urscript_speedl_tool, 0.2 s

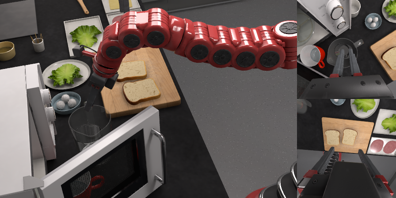R -123 815 1374, 0 100 0, -22 0 98, 80. L -217 896 1042, -40 91 7, 27 4 96, 15. Camera 1079, -4 65 76, 100 6 0

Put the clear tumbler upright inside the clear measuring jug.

speedl(in_tool([0.000, 0.000, 0.000, 0.00, 0.00, 0.00]), a=5) # right
rq_move(0) # right
speedl(in_tool([-0.005, -0.009, -0.200, 0.00, -0.02, -0.01]), a=5) # left
rq_move(81) # left
